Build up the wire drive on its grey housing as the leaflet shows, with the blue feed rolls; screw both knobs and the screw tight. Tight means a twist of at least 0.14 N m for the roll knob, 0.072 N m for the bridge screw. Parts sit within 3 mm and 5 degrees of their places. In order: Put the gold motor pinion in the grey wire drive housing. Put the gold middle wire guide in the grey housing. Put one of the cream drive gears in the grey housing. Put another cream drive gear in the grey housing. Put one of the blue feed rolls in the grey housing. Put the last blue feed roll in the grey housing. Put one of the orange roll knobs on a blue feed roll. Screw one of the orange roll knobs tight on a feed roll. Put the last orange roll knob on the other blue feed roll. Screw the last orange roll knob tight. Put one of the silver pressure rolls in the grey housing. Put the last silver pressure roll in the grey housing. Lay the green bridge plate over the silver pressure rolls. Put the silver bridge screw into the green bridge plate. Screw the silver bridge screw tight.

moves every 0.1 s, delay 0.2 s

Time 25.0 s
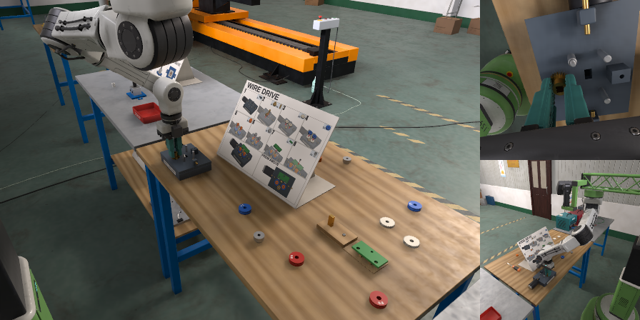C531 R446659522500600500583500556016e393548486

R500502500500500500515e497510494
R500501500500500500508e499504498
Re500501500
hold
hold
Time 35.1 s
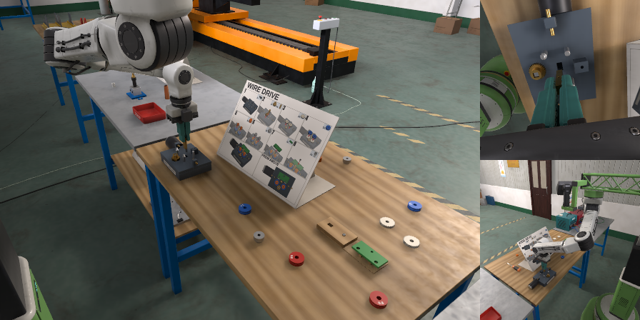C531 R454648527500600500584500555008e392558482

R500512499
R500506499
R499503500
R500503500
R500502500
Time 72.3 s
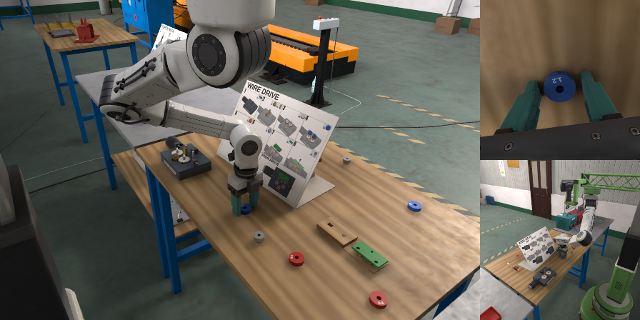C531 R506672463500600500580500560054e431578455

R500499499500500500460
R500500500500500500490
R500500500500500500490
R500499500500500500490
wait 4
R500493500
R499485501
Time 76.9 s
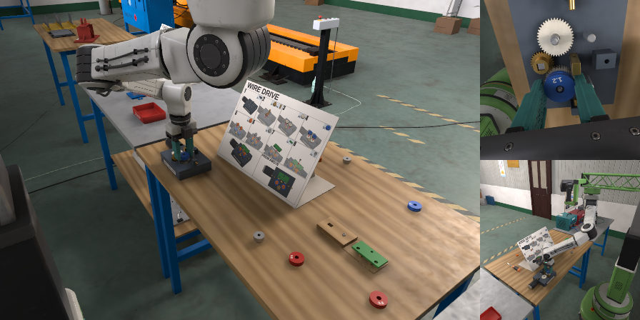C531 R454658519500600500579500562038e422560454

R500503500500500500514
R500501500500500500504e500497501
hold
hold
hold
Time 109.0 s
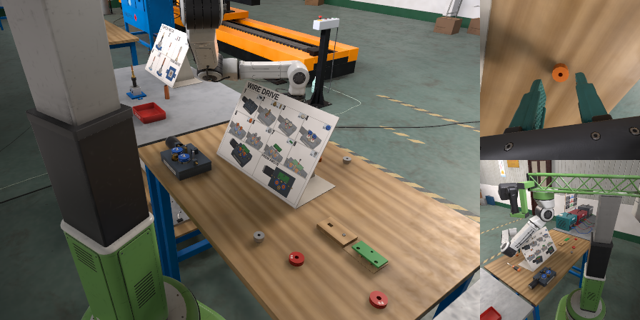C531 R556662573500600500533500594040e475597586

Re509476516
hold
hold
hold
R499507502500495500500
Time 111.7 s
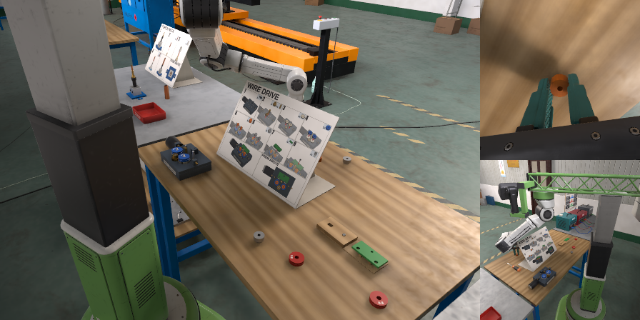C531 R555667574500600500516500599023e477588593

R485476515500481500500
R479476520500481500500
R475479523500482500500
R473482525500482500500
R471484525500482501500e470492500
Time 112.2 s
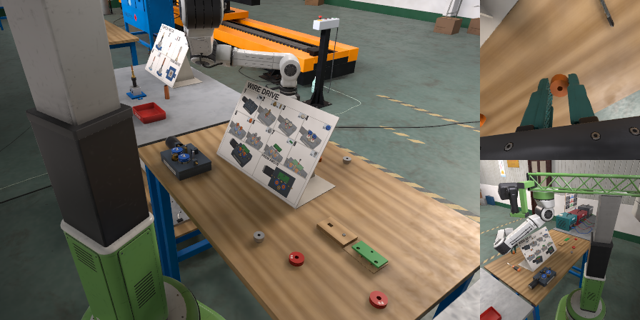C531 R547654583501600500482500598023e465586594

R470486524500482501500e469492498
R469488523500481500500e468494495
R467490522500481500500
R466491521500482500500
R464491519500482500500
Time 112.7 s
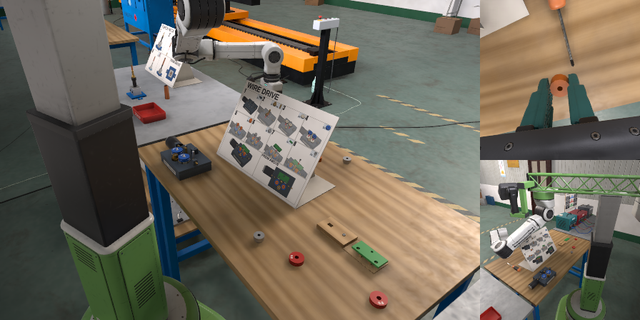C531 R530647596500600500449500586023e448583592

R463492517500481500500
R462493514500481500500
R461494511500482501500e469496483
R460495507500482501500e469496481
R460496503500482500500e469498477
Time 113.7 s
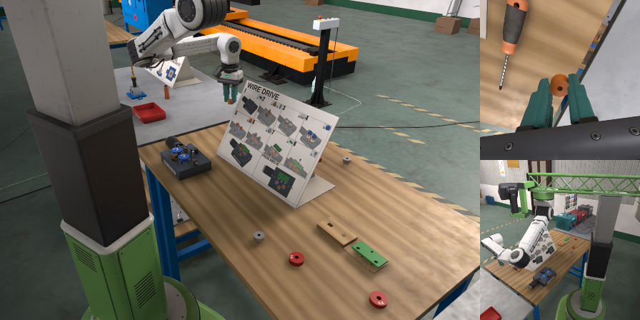C531 R489642604501600500406501535023e413582568

R465500478500482501500
R467500475500482500500e478500459
R470500473500482500500e480499458
R471500471499482500500
R472500469499482500500
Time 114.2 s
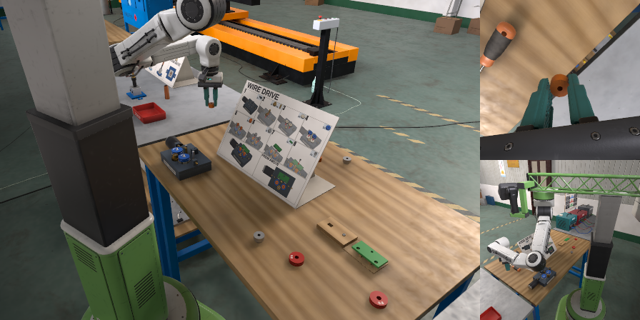C531 R470642592500600501400500501023e401582546

R474500467500481500500
R476500466500481500500
R478500466499482500500
R479501467499482501500
R482502469499482501500
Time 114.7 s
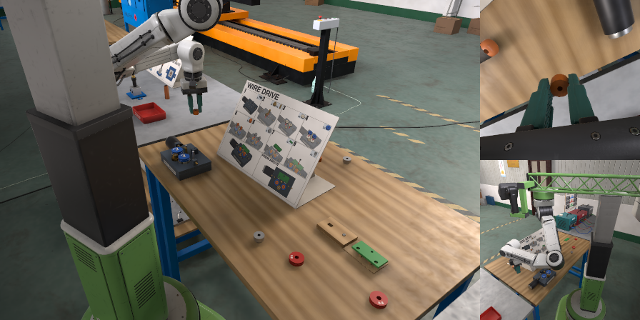C531 R458642576501600501405501470023e395583524

R484502472500482500500
R487501477500481500500
R491501481500482500500
R494503487500486500500
R496504492500490500500
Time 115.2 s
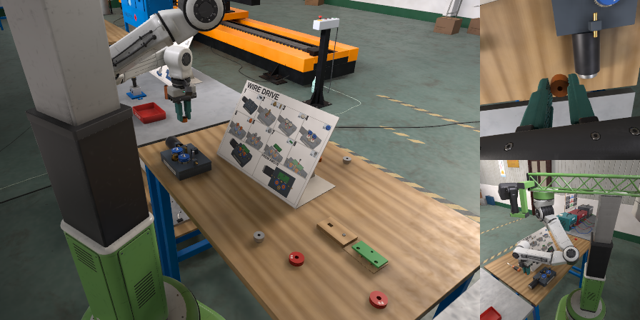C531 R449643561500600500422500437023e396581496

hold
R500500499
hold
hold
B498498500
B492493500
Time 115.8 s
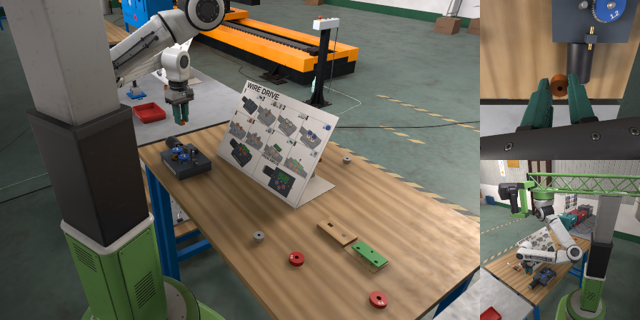C531 R448644559500600500428500430023e398582492

B484485500
B477478499
B472473499
B468470499
B466468499
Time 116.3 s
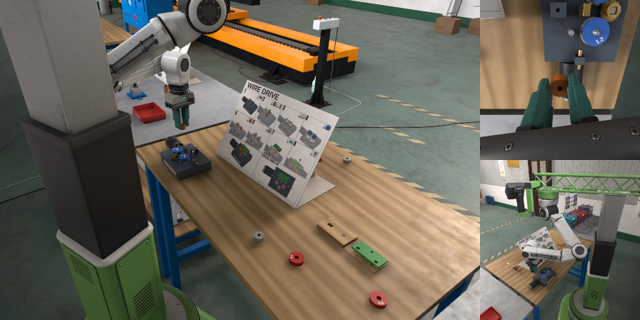C531 R450644548500600500428500431023e399582483

B467469499
B470472499
B475476500
B482482500
B490490500
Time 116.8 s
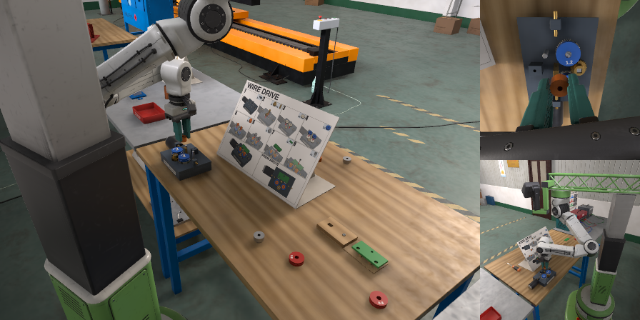C531 R453644524500600500428500431023e403582460

hold
hold
hold
R501506497
R501512496
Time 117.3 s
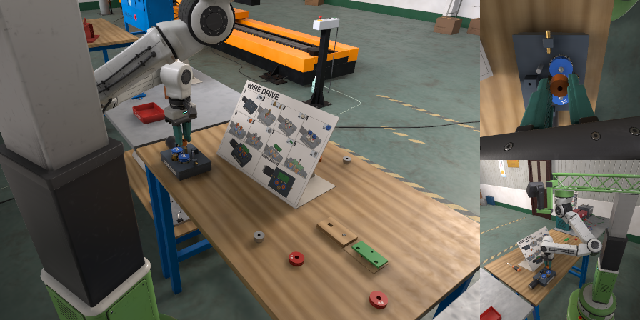C531 R454644519500600500428500431023e404582453

R501515497
R501514499
R500508500
hold
R500500499
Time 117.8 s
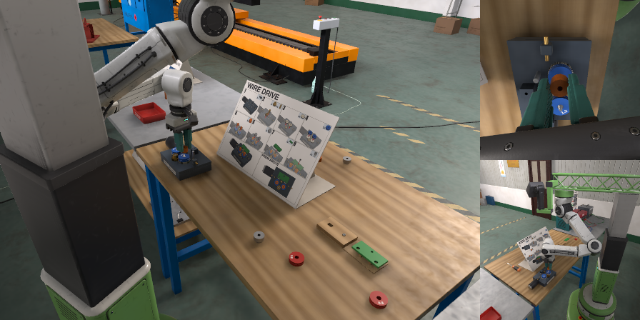C531 R455650518500600500428500431023e406583451

hold
R500500500
R498500502
R497502504
R497506503
R499508501500499500500
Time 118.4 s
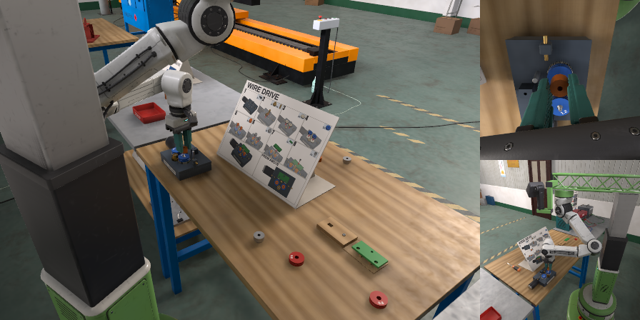C531 R454651518500600500428500431023e406583452

R500507500
R500505500
R500504500
R500504500
hold
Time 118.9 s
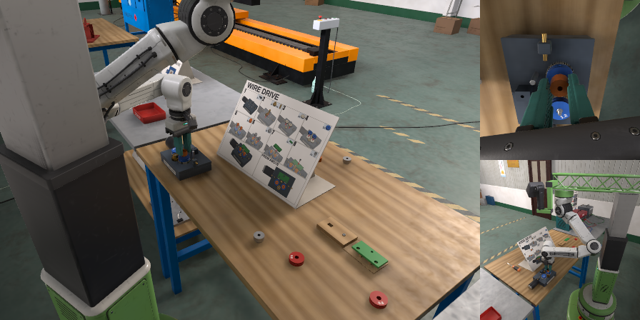C531 R454654519500600500429500430023e406584452

hold
R500502500500514500500
R500502500500529500500
R500502500500542500500
R500502500500551500500e478468531
R500502500499555500500
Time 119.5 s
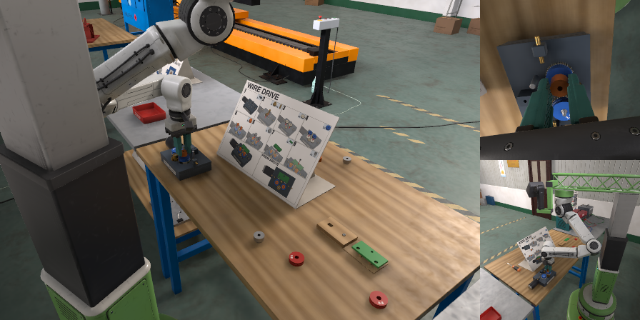C531 R454654519500600500412500452023e401577458

R500502500499556500500
R500502500500556500500
R500501500500556500500
R500501500500556501500
R500501500500555501500e497469544
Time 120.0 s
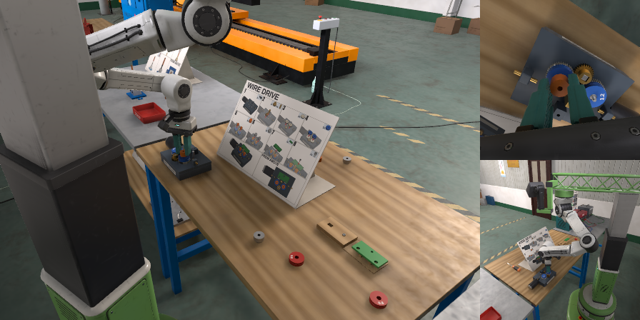C531 R454654519501600500412501548023e392558478

R500501500500555500500
R499501500500556500500e503477534
R499501500500556501500e502489518
R499501500500555501500e502497509
R499501500500555500500e502500503
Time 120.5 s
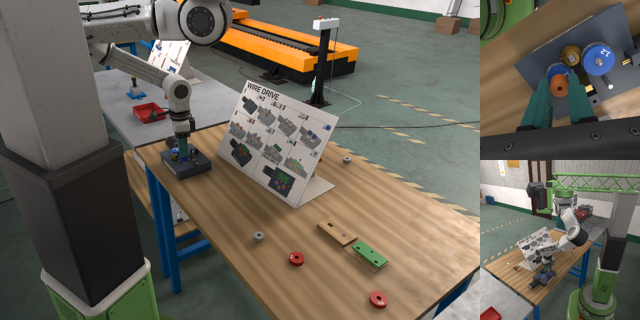C531 R454654519501600500496500600023e392545497

R499501500500556500500e501501500
R499501500500556500500e502501502
R499501500500555500500e501502499
R499501500500555501500e499502498
R499501500500555501500e500501501
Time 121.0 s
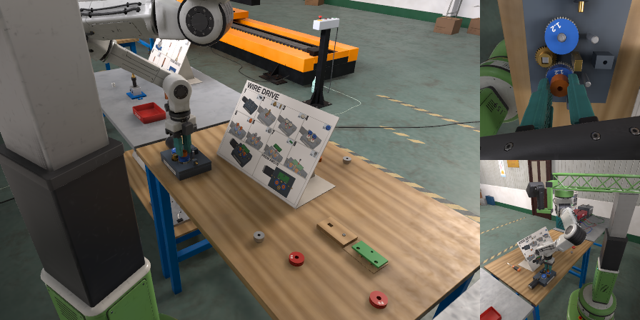C531 R454654519500600500583500556023e392544498

R499501500500555500500e501500501
R499501500500555500500e505491517
R500501501500555500500e510479538
R500501501500556501500e516475549
R500501501500556501500e515483539
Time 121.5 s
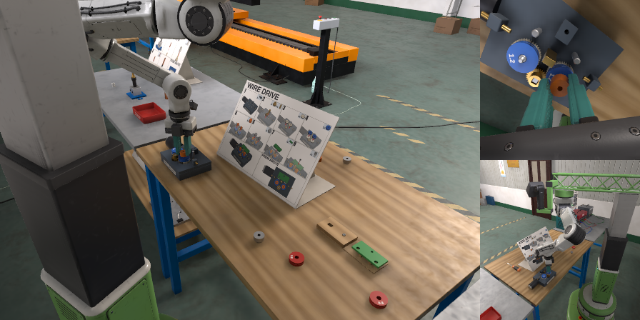C531 R454654519501600500591500459023e394539505

R500501501500551501500e509492521
R500500501500532501500e503500508
R500500501500512500500
hold
hold
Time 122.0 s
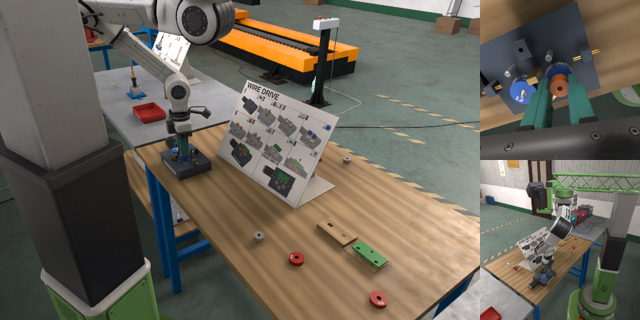C531 R454655519500600500534500406023e398534516

R501500501500488500500
R501500501501476500500e489513476
R501500501501471500500
R501500501501472500500
R500500501501481500500
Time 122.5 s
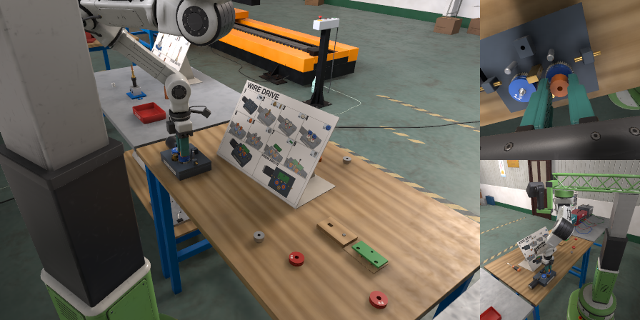C531 R454655519500600500553500415023e395538509

hold
hold
R501501501500499500515
R501501501500500500506
R501501501501500500500
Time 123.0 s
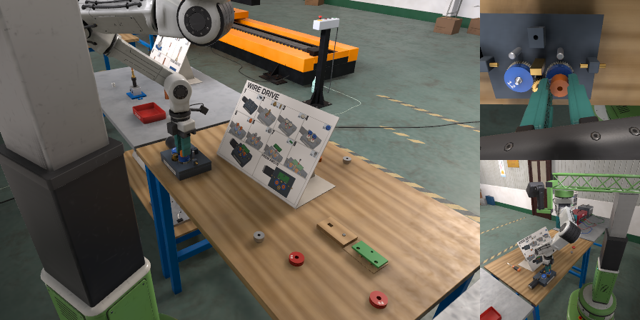C531 R454655519500600500570500429023e394540505

hold
R500500500
Re499501496
R500499500500499500500
R500497500500494500500
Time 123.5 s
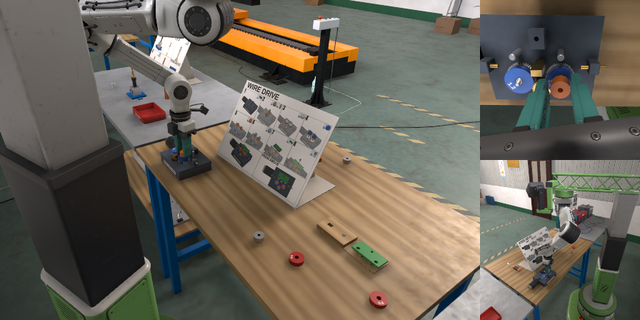C531 R454655519499600500570501429029e394541505

R500495501500487500500
R500496500500478500500
R500498499500470500500e494516472
R500499500501459500500
R500500500501450500500e497532455
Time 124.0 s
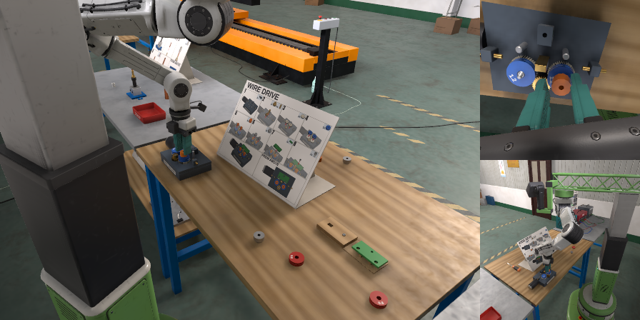C531 R454653519499600500585500448029e392544497

R500500500500446500500
R500500499500446500500e504535455
R500500499501446500500
R501500500501446500500e512537457
R500500500500445500500
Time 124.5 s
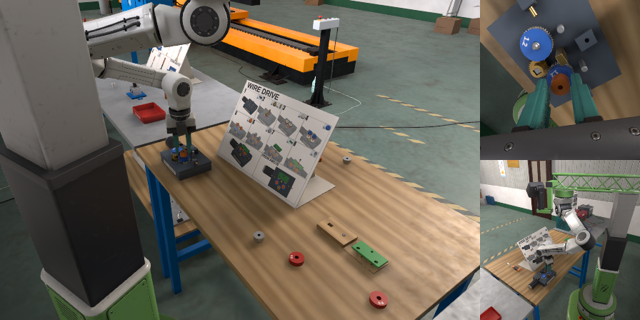C531 R454653519500600500596500528029e392558478

R500501500500445500500e520537464
R500500500500446501500
R501500500500446501500e527538469
R501500500501445500500
R500500500501445500500e518521484
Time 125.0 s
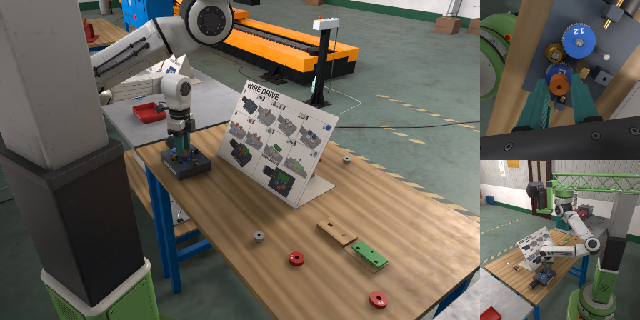C531 R454653519500600500517500599029e404581454

R499500500500446501500e504506497
R500500500500446501500e497498504
R501500500500445500500e497497504
R500500500500445500500e499499501
R500500500500445500500e501501499
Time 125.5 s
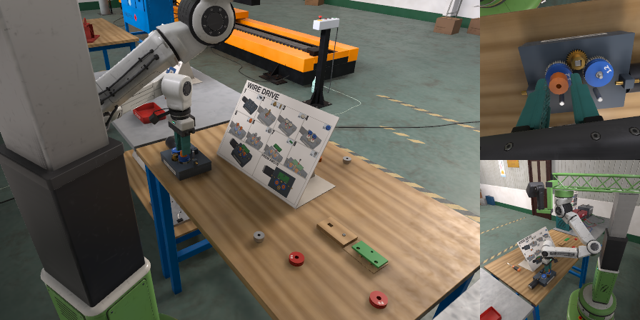C531 R454653519499600500425499566029e408586451

R500500500501445500500e501501498
R500500500501446500500e501501498
R500499499500446500500e498498501
R500499499500445500500e498498501
R500500500501446500500e500500500
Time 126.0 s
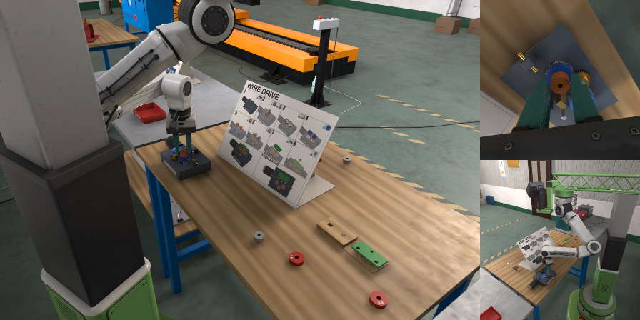C531 R454653519499600500404500472029e408586450

R500500500501450500500e500500499
R500500500500457499500e500500500
R500503500500469500500e499499502
R500505500500481500500
R500504500500491500500
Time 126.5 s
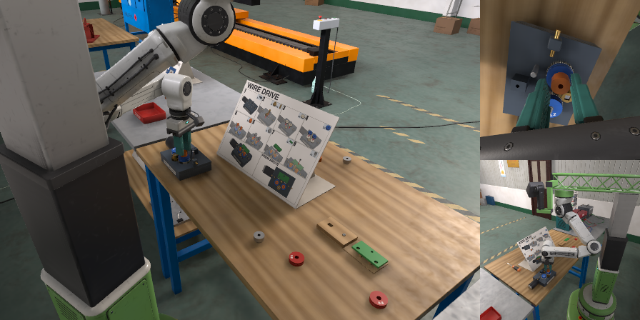C531 R454653519500600500456500410029e408586450

R499505500500497500471
hold
hold
hold
hold
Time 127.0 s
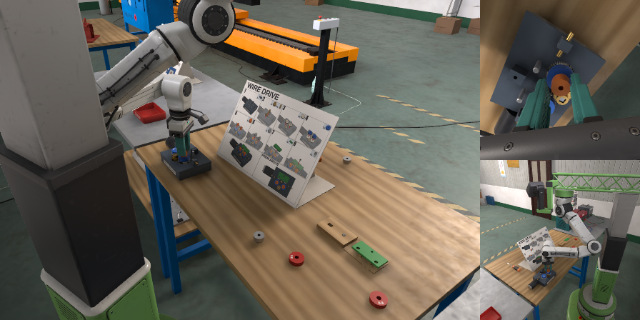C531 R454654519500600501473501404024e409587449

hold
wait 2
R499504501499514500500
R499504501499529500500
R499504501499542501500
R499504501499550501500
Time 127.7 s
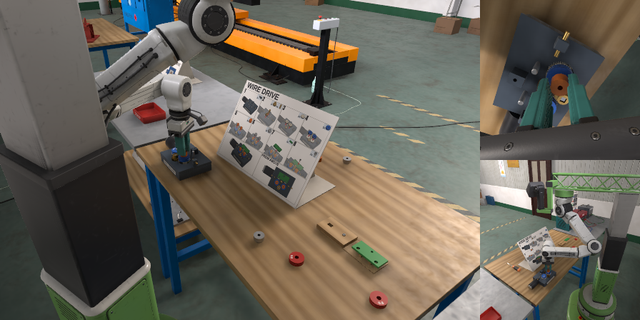C531 R454654519500600501456501410023e405583452

R499505501499555501500
R499505502499556501500
R500504502499557501500
R500504502500555501500
R500504502500555500500
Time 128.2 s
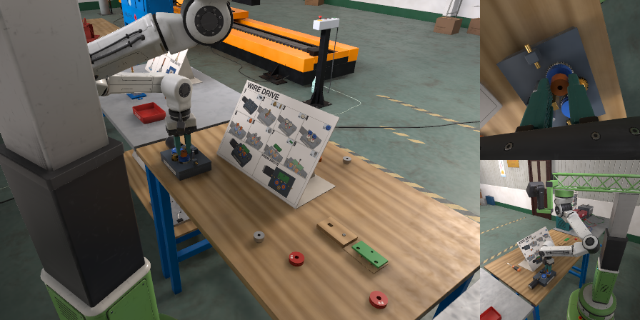C531 R454654519500600500401500484023e394564471

R500504502500556500500
R500504502500556500500
R500504502501555500500
R500503502501555500500e504483530
R500503501500555501500e502497512
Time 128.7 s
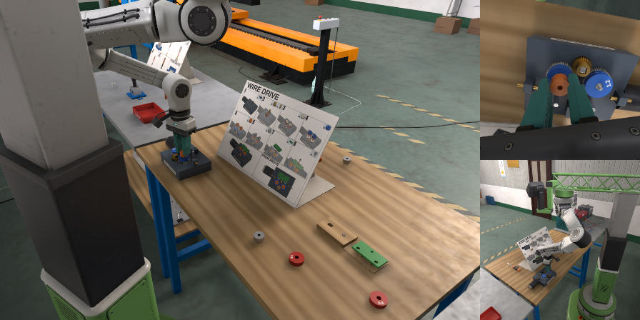C531 R454654519500600500433500574023e391546494

R500503501500555501500e500501504
R500503501500555500500e500500503
R500503501500556500500e499502499
R500503501500556500500e499502499
R500503501500555500500e501501503
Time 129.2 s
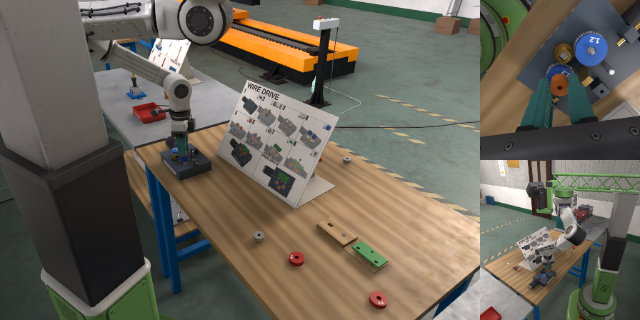C531 R454654519500600500526500597023e392544498

R500503501500555500500e501500504
R500503501500555500500e500502500
R500503501500555500500e500502500
R500503501500556500500e502502503
R500503501500556500500e501499505
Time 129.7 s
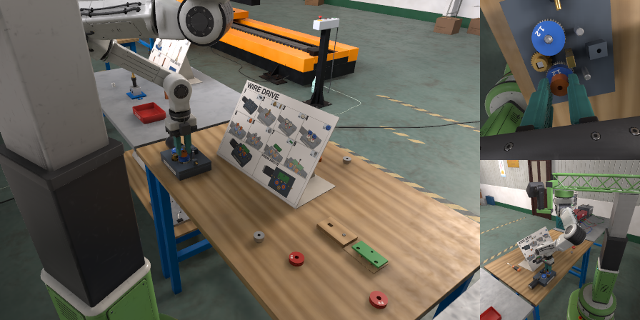C531 R454654519500600500595500531023e392544498

R500503501500555500500e503499508
R500503501500553501500e504492519
R500503501500545501500
R499503501500534500500e508487529
R499503501500519500500
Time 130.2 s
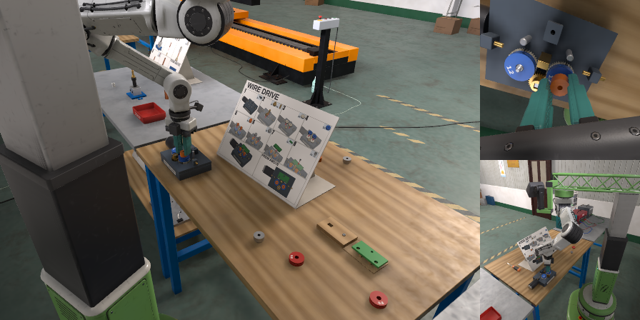C531 R454654519500600500581500442023e394539506

hold
hold
R499503501500501500515
R499503501500501500506
hold
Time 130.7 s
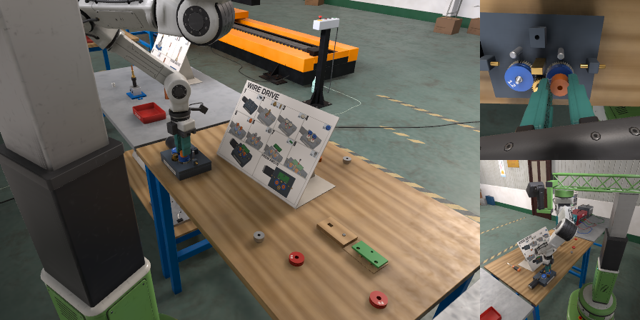C531 R454654519500600500571500430023e396537510

hold
hold
hold
R501499500
R501496500500495500500
R500494500500488500500
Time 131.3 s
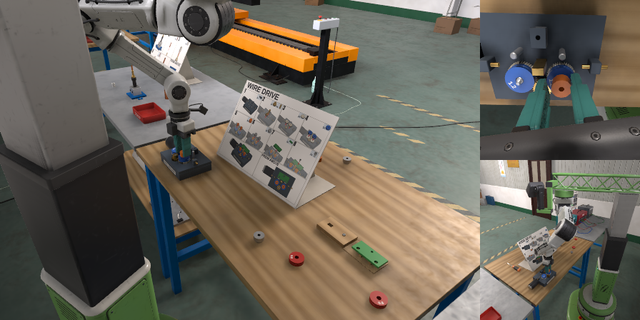C531 R454655519500600500571500429029e396537510

R500495500500479500500e494509479
R500498500500470500500e491517469
R501500499500459500500
R500500499501450500500e494530456
R500501500501446500500
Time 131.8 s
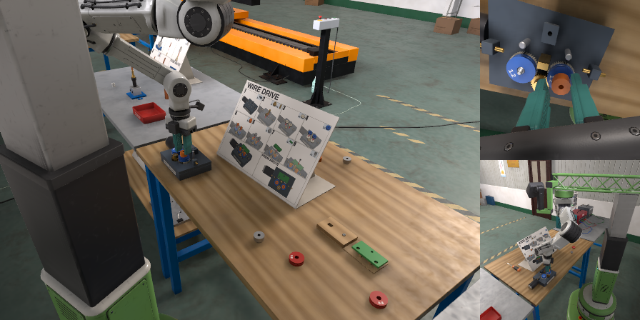C531 R454653519500600500588500453029e393540502

R500500500500445500500e501536454
R500500500500445500500
R500500500500446500500e508536457
R500500500500446501500
R500500500500446501500e516538462
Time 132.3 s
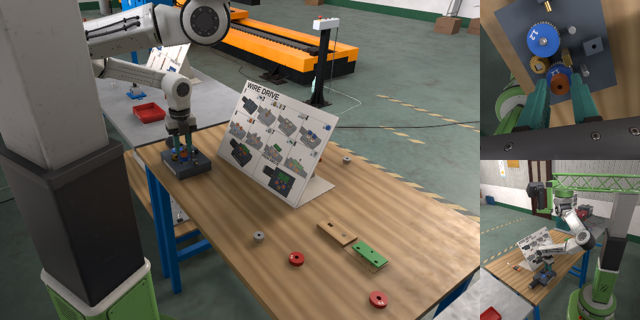C531 R454653519500600500583500556029e392561474

R501500500501446501500
R501500500501445500500e523537465
R500501500501445500500
R500500500500445500500
R500500499500446500500e518521485
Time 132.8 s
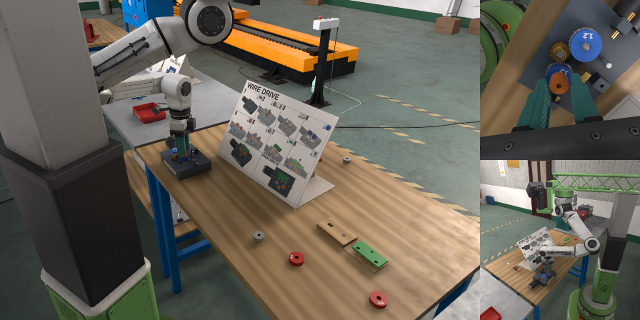C531 R454653519500600500496500600029e403581454

R500500500500446500500e508509495
R500500500500446501500e503504499
R500500500500445501500e502502500
R500500500500445500500e497497502
R500500500501445500500e496496503
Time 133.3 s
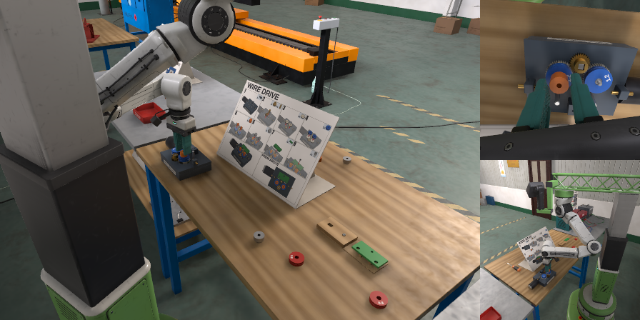C531 R454653519500600500413499550029e408587450

R500500500501445500500e499499501
R501500500500445500500e501502500
R500500500500445499500e502502499
R500500500501446500500e501501498
R500499499501451500500e501500497
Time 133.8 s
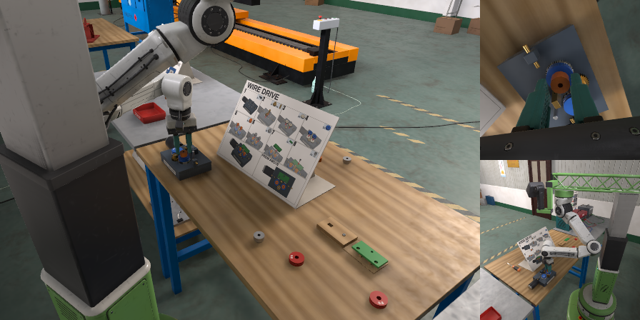C531 R454653519500600500412500452029e408587450

R500500499500457500500e502501499
R500503500500469500500e500500501
R500506500500481500500e497498503
R500505500500491500500e497498502
R499505500500497500471e499500501
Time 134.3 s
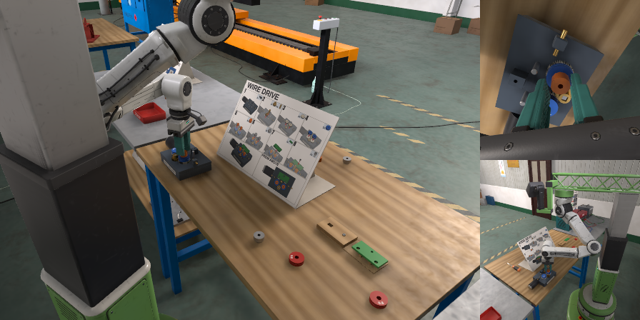C531 R454653519500600500468500405029e408586450

hold
hold
hold
hold
R499505501499500500500
